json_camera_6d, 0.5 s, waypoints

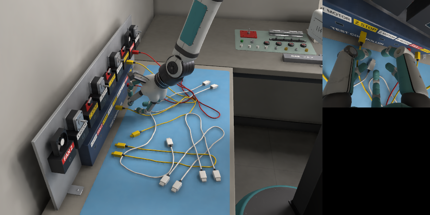R -87 -25 1113, -58 41 70, 66 -26 70, 49, tips 0 -32 147, 31 -10 146, 19 26 146, -19 26 146, -31 -10 146. Camera 688, -1 -81 -59
{"arm": {"position": [-0.087, -0.025, 1.113], "rotation": [-0.477, -0.871, 0.121, 0.662, -0.265, 0.701], "gripper": 0.049, "thumb": [0.000, -0.032, 0.147], "index": [0.031, -0.010, 0.146], "middle": [0.019, 0.026, 0.146], "ring": [-0.019, 0.026, 0.146], "little": [-0.031, -0.010, 0.146]}}

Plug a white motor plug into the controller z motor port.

{"arm": {"position": [-0.083, -0.008, 1.132], "rotation": [-0.485, -0.867, 0.117, 0.654, -0.270, 0.707], "gripper": 0.048, "thumb": [0.000, -0.031, 0.147], "index": [0.029, -0.010, 0.146], "middle": [0.018, 0.025, 0.146], "ring": [-0.018, 0.025, 0.146], "little": [-0.030, -0.010, 0.146]}}
